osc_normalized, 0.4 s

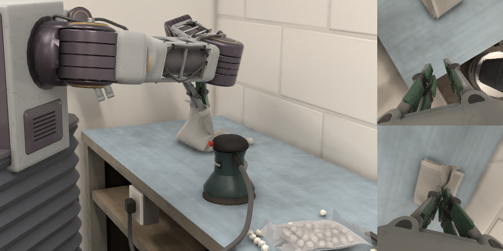R 770 -226 135, 29 -16 -94, 72 -61 33, 6. L 717 64 154, 9 -31 -95, -86 -50 8, 28. Camera -965 -812 518, 91 33 -24, 34 -94 0

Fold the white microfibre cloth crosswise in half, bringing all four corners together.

[0.304, -0.268, -0.357, -0.021, -0.079, 0.029, 0.92, 0.001, -0.002, -0.001, 0.000, 0.000, 0.000, 0.50]
